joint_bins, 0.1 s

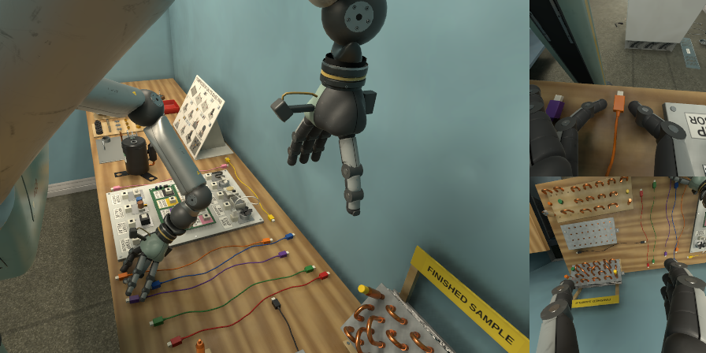R joints 141 20 -127 94 -71 46 66, 540 -148 522, 0 0 -100, 0 100 0, 126, tips 0 -75 145, 23 74 147, 0 74 147, -23 74 147. L joints 61 37 -120 83 -70 23 47, 200 259 17, -77 -10 -63, -9 99 -6, 31, tips 0 25 145, 23 -103 129, 0 -23 147, -23 -103 128. Torso joints 927. Base. Camera 262 -538 807, 34 78 -53, 92 -38 5

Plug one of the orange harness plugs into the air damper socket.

128 128 128 128 128 128 128 255 128 128 128 128 128 128 128 128 128 128 128 128 128 128 128 129 128 128 128 35 128 125 128 128 128 128 128 131 128 128 128 128 128 128 128 128
